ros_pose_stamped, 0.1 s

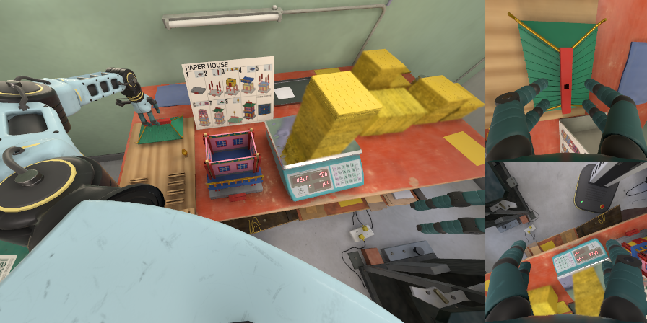R 302 -280 1196, 0 0 -100, -21 98 0, 112, tips 19 -66 131, 19 66 131, -19 66 131, -19 -66 131. L 440 643 914, 15 10 -98, 82 55 18, 52, tips 18 34 131, 19 -34 131, -19 -34 131, -19 34 131. Base. Head 25 60. Camera 113 29 1468, 45 21 -87, 43 -91 0
right_pose: {position: {x: 0.3018, y: -0.2804, z: 1.1959}, orientation: {x: 0.108, y: -0.994, z: 0.000, w: 0.001}}
right_gripper: {position: 0.1117}
right_thumb: {thumb_x: 0.0186, thumb_y: -0.0659, thumb_z: 0.1311}
right_index: {index_x: 0.0186, index_y: 0.0658, index_z: 0.1312}
right_middle: {middle_x: -0.0186, middle_y: 0.0657, middle_z: 0.1312}
right_ring: {ring_x: -0.0186, ring_y: -0.0657, ring_z: 0.1312}
left_pose: {position: {x: 0.4401, y: 0.6432, z: 0.9144}, orientation: {x: 0.469, y: 0.879, z: 0.078, w: 0.042}}
left_gripper: {position: 0.0518}
left_thumb: {thumb_x: 0.0185, thumb_y: 0.0341, thumb_z: 0.1311}
left_index: {index_x: 0.0186, index_y: -0.0339, index_z: 0.1312}
left_middle: {middle_x: -0.0186, middle_y: -0.0339, middle_z: 0.1311}
left_ring: {ring_x: -0.0186, ring_y: 0.0340, ring_z: 0.1308}
base: {forward: 0.0000, left: 0.0000, turn_left: 0.000}
head: {pan: 0.439, tilt: 1.047}

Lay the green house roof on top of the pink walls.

right_thumb: {thumb_x: 0.0186, thumb_y: -0.0658, thumb_z: 0.1312}
right_index: {index_x: 0.0186, index_y: 0.0657, index_z: 0.1312}
left_pose: {position: {x: 0.4415, y: 0.6453, z: 0.8945}, orientation: {x: 0.465, y: 0.881, z: 0.078, w: 0.042}}
left_gripper: {position: 0.0299}
left_thumb: {thumb_x: 0.0185, thumb_y: 0.0221, thumb_z: 0.1311}
left_index: {index_x: 0.0186, index_y: -0.0219, index_z: 0.1312}
left_middle: {middle_x: -0.0186, middle_y: -0.0219, middle_z: 0.1311}
left_ring: {ring_x: -0.0186, ring_y: 0.0220, ring_z: 0.1308}
base: {forward: 0.0001, left: 0.0000, turn_left: 0.000}
